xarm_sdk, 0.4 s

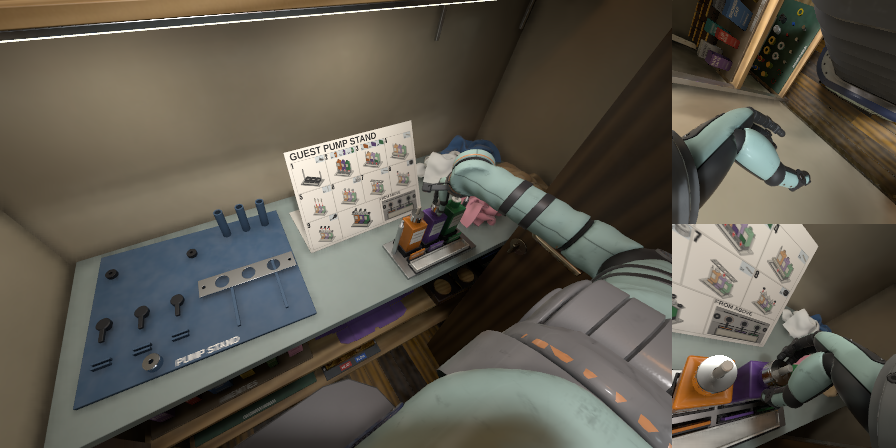R 375 -564 985, -2 0 -100, 71 -70 -1, 43, tips 13 11 104, 20 67 105, 5 66 105. L 23 325 612, -48 23 -85, -86 5 50, 39, tips 13 -4 104, 12 -75 105, 6 -36 62. Base. Head -31 46. Camera 74 -44 1483, 57 -36 -74, -52 -85 2
right.set_servo_cartesian([375.3, -563.7, 984.6, -179.2, 0.5, 45.3])
right.set_gripper_position(451)
right.move_thumb(12.8, 11.3, 104.4)
right.move_index(20.4, 66.9, 105.5)
right.move_middle(4.8, 66.4, 104.9)
left.set_servo_cartesian([23.4, 325.4, 611.5, 149.4, 10.3, -99.1])
left.set_gripper_position(412)
left.move_thumb(13.1, -4.0, 104.1)
left.move_index(12.3, -75.1, 105.2)
left.move_middle(5.5, -36.3, 62.1)
base.move(0.0, 0.0, 0.0)
head.move(-31.4, 46.0)

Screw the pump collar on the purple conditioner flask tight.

right.set_servo_cartesian([374.9, -565.0, 986.4, -179.5, 0.0, 94.9])
right.set_gripper_position(449)
right.move_thumb(12.9, 11.7, 104.4)
right.move_index(20.4, 67.2, 105.5)
right.move_middle(4.8, 66.6, 104.9)
left.set_servo_cartesian([23.6, 325.4, 611.5, 149.3, 10.2, -99.1])
left.set_gripper_position(414)
left.move_thumb(13.0, -4.1, 104.1)
left.move_index(12.3, -75.2, 105.2)
